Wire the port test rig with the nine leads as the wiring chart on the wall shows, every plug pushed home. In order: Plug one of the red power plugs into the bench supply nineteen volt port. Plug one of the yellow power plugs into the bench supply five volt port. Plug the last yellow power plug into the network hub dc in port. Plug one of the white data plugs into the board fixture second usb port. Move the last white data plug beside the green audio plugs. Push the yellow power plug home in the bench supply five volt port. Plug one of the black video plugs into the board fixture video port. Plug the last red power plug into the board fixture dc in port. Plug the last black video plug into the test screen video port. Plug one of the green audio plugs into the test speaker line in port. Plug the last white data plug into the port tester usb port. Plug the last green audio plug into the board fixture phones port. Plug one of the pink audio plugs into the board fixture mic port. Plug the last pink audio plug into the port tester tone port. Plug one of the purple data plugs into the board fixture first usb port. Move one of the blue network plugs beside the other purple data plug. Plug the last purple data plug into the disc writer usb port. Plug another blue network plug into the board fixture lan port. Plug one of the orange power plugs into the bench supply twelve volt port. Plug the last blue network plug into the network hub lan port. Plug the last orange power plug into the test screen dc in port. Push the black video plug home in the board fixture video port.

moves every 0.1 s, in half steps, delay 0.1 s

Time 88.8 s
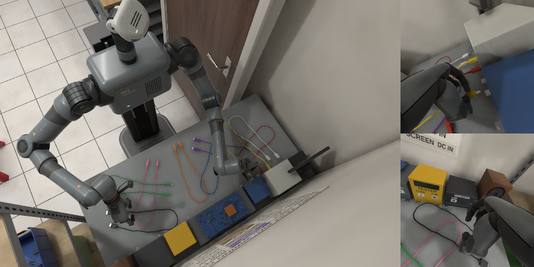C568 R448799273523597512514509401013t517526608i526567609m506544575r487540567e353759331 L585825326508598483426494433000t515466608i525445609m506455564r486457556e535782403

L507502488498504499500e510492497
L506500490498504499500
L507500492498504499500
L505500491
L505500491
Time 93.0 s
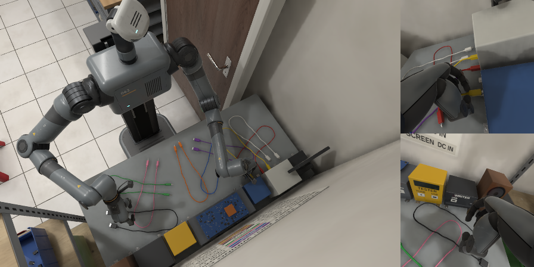C568 R448799273523597512514509401013t517526608i526567609m506544575r487540567e353759331 L585827323510596472439484422000t517467608i525444610m506456574r487460566e532782400

L499500497t502487493i499510492m500500497r500500497
Lt502486493i499511492
Li499512492m500500497r500500497
Lt504485493i499514491m500500497r500500497
Lt504483492i499516490m500500497
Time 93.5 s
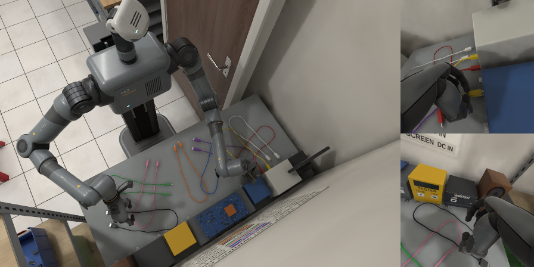C568 R447799273523597512514509401013t517526608i526567609m506544575r487540567e352759331 L585827323510596472439484422000t516465606i525446608m506456572r487460564e532782400

L497498501t504483491i499517489m500500497r500500497
L497498503t505482490i499518488m500500497
Lm500500497r500499497
hold
Lt505482490i499519487m500500497r500499498
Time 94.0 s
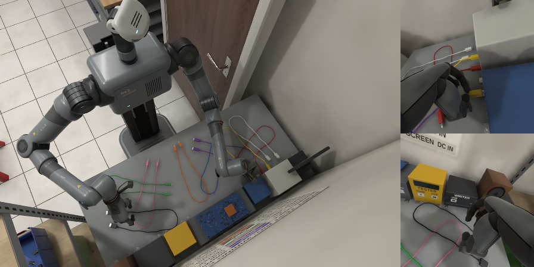C568 R448799273523597512514509401013t517526608i526567609m506544575r487540567e352759331 L585827324510596472440484422000t516463607i525446609m506456566r487459559e532783400

hold
hold
R500498500 L497500501t505481489i499519485m500499499r500499499
hold
L497498501
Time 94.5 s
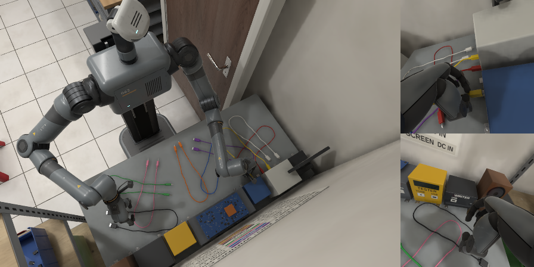C568 R448799273523597512514509401013t517526608i526567609m506544575r487540567e352759331 L585827324510596472440484422000t516462607i524447610m506456563r487458557e532783400

L497496497
R498502499 L499498491
L499498487
L500496483
L501496481
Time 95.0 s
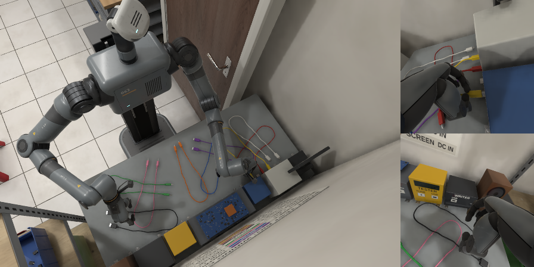C568 R448799273523597512514509401013t517526608i526567609m506544575r487540567e352759331 L585827324510596473440484421000t515461607i525446610m506455563r486457556e532782400

R499502497 L502496479
L503494475498504499500
L503494475
R500502496 L503494475
hold
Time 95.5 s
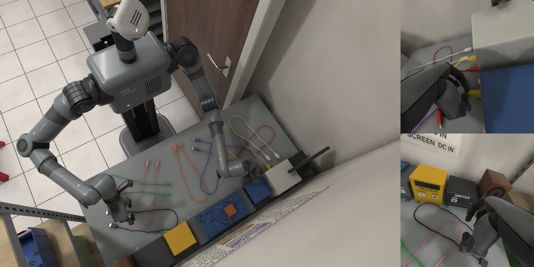C568 R448798274523597512514508401013t517526608i526567609m506544575r487540567e352759331 L586826323510596473440484421000t515460606i525445610m506455563r486457556e533781398

L499496480
R498504493 L495498490
L492500499
R500500500 L493498502
L496498500500502500500
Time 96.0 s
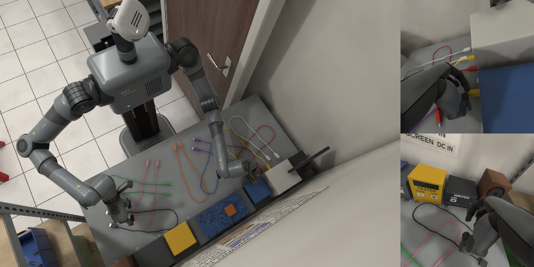C568 R447799273523597512514509401013t517526608i526567609m506544575r487540567e352759332 L586826322510596472440484422000t516460607i525445610m506455563r486457556e532782399

R502500501 L497498501
hold
L498498499
L497498501
Lt504484490i498521484
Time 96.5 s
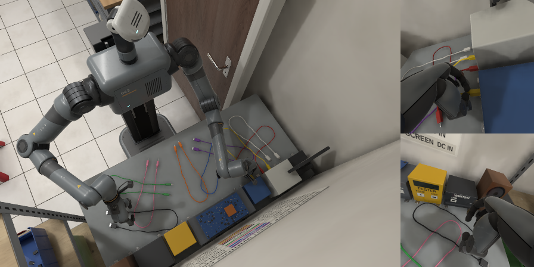C568 R448799273523597512514509401013t517526608i526567609m506544575r487540567e352759331 L586826322510596472439484422000t516460607i525445611m506455563r486457556e532782399

Lt503493497i499512492m500500503r500501502
L496498499t501511504i501491500m500500506r500501505
Lt500525505i502475502m500502509r500502509
Lt501528505i503472503m500501508r500501508
Lm500500506
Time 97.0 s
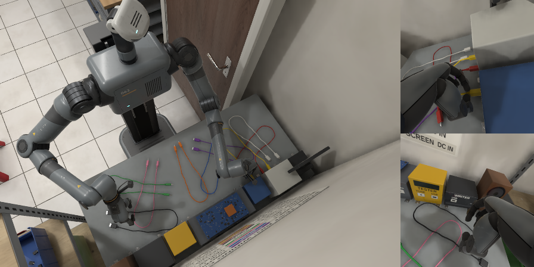C568 R448799273523597512514509401013t517526608i526567609m506544575r487540567e352759331 L585826322510596472439484422005t517468610i525437611m506456569r487459561e532782399

Li501493500
Lr500500501
L499498502i500501500e507498503
L499484504
L500470506
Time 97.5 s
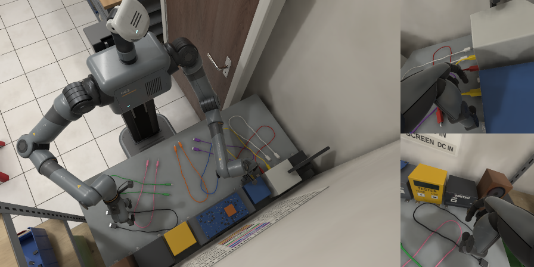C568 R448799273523597512514509401013t517526608i526567609m506544575r487540567e352759331 L585826323510596472439484422035t517489612i527418613m506456575r487459566e533782399

L500460511499498497500
L504456517500496496500
L516460530500496496500
L529466541500498496500
L541476550500498496500
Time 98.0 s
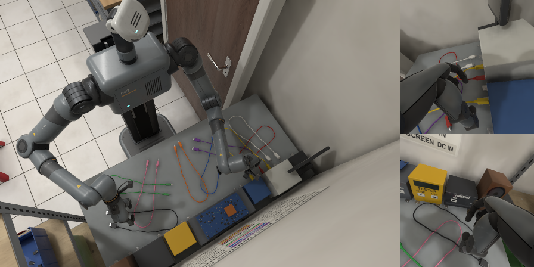C568 R447799273523597512514509401013t517526608i526567609m506544575r487540567e352759331 L587816327513595472440485421035t517489612i527419613m506456575r487459567e534782402

L553484557500496496500e522500543
L560496562500496496500e524498548
L565506566500496494500
L565516566498496493500
L563524565498496493500
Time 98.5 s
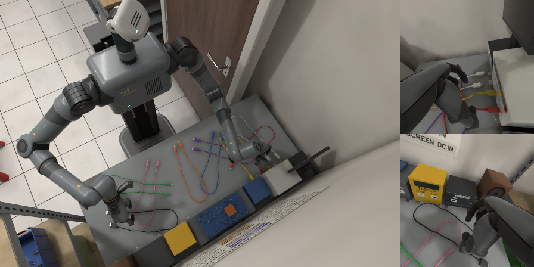C568 R448799273523597512514509401013t517526608i526567609m506544575r487540567e352759331 L602813343518594472442487420035t517489612i527419613m506456575r487459567e540783414

L555530558
L548530548500498496500
L541526539498496493500e506496528
L532520529500496494500
L517512517
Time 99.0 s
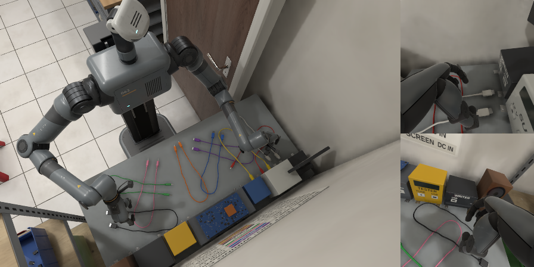C568 R448799273523597512514509401013t517526608i526567609m506544575r487540567e352759331 L617820357524593471444489418035t517489612i527419613m506456575r487459567e541782425

L506502507499500497500
hold
hold
hold
hold
L499500497
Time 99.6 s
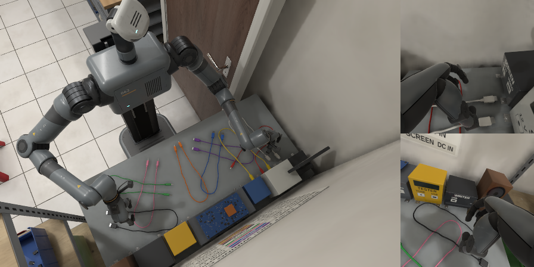C568 R448799273523597512514509401013t517526608i526567609m506544575r487540567e352759331 L619822360526592471444490418035t517489612i527419613m506456575r487459567e542782426

hold
hold
hold
Le491506490
Le473518477
Le462524466
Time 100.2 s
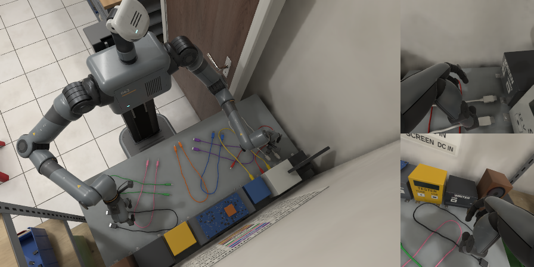C568 R448799273523597512514509401013t517526608i526567609m506544575r487540567e352759331 L619821360526592471444490418035t517489612i527419613m506456575r487459567e541783425

Le458524460
Le457520456
Le457514456
Le470508467
hold
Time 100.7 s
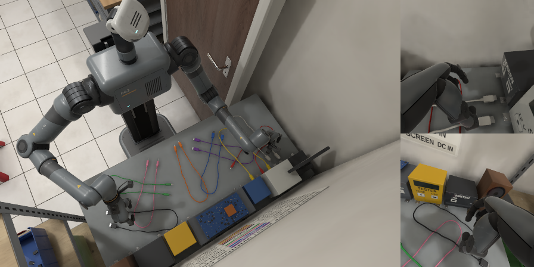C568 R448799273523597512514509401013t517526608i526567609m506544575r487540567e352759331 L619822359525592471444490418035t517489612i527419613m506456575r487459567e529788415

hold
hold
Lt500496496i500505496
Lt500490495i499510496
Lt500489496i499512497
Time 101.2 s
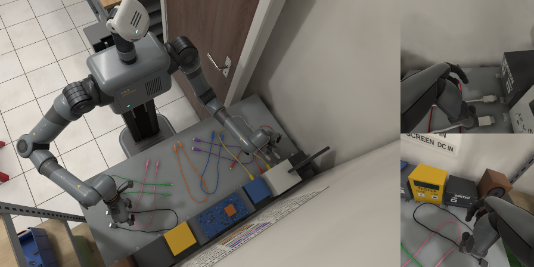C568 R448799273523597512514509401013t517526608i526567609m506544575r487540567e352759331 L619822359526592471444490418033t518488611i527420612m506456575r487459567e528789413

Lt500490498i499510499
Lt500497500
hold
Lt500501500
Lt500499500
Lt500497500
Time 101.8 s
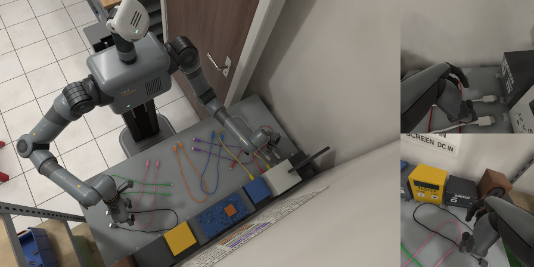C568 R448799273523597512514509401013t517526608i526567609m506544575r487540567e352759331 L619822359526592471444490418016t517477608i526434609m506456575r487459567e528789413

Lt500500499i500501500
L505504498t500496498i500505498m500500498r500500498
L516516487t500499500i500499500m500500501r500501500
L521528478500502500500m500500501
L522530476t500500501i500497501r500500501
L521528480500502500500
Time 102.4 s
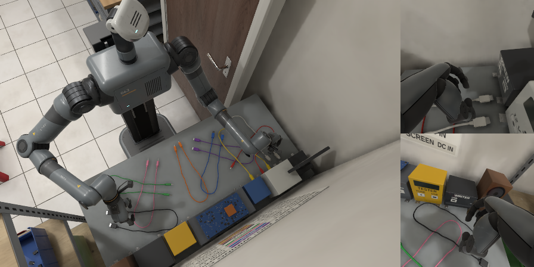C568 R448799273523597512514509401013t517526608i526567609m506544575r487540567e352759331 L622825357526592471444490418012t518474607i526434609m506456575r487460566e530787411

L517524483
L513524488500502500500
L509524493
L504524495500504500500
L501520498
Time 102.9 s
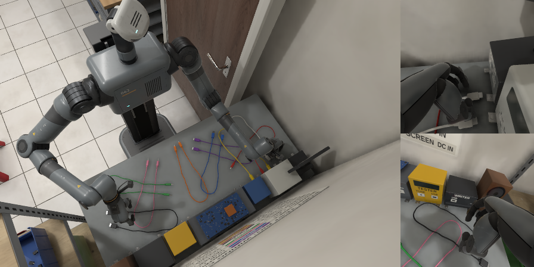C568 R448799273523597512514509401013t517526608i526567609m506544575r487540567e352759331 L626833353525593471442490419012t518474608i526433609m506456575r487460567e533784406

L500516500
hold
hold
hold
Lt499498500i500502500
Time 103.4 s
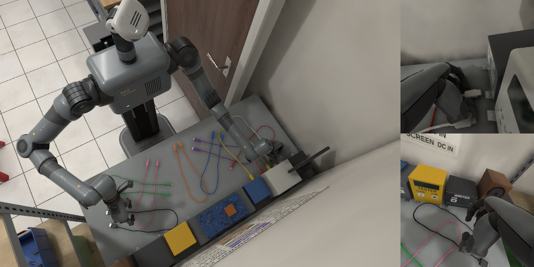C568 R447799273523597512514509401013t517526608i526567609m506544575r487540567e352759331 L626836352524592471441490420012t518474608i526433609m506456575r487460567e533784406

Lt500495500i500505500
hold
Li500505500
Lt499498500i499505500
Li499505500
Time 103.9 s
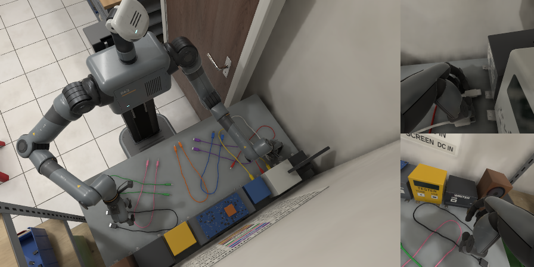C568 R447799273523597512514509401013t517526608i526567609m506544575r487540567e352759331 L626835352524592471441490420006t518470608i525438609m506456575r487460567e533784406

Lt499498500i500503500
Lt501494497i500507496m500500499r500500499
Lt503483491i499516489m500500497r500500497
Lt504475484i498523481
Lm500500497r500500497
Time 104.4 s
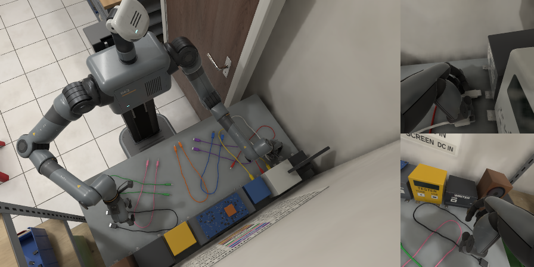C568 R448799273523597512514509401013t517526608i526567609m506544575r487540567e352759331 L626836352524592471441490420003t518469607i525442609m506456574r487460566e533784406

Lt504473484i498526480m500500497r500500497
Lm500500497r500500497
Lm500500497r500500497
Lt504473483m500500497r500500497
hold
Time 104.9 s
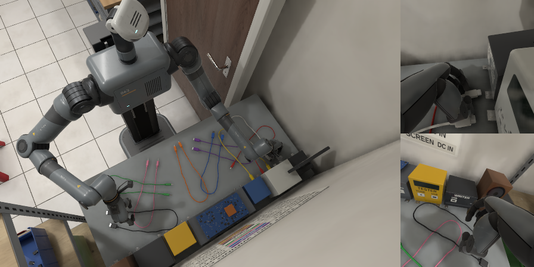C568 R447799273523597512514509401013t517526608i526567609m506544575r487540567e352759331 L626835352525592471441490420002t518468608i525442610m506456569r487460561e533784406

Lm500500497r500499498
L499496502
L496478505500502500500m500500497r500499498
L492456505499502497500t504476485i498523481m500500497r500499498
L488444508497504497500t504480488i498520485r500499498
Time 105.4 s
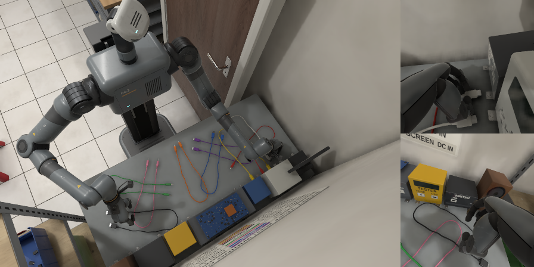C568 R448799273523597512514509401013t517526608i526567609m506544575r487540567e352759331 L626834353524592471441490420002t517468608i525442610m506456565r487459558e533785407

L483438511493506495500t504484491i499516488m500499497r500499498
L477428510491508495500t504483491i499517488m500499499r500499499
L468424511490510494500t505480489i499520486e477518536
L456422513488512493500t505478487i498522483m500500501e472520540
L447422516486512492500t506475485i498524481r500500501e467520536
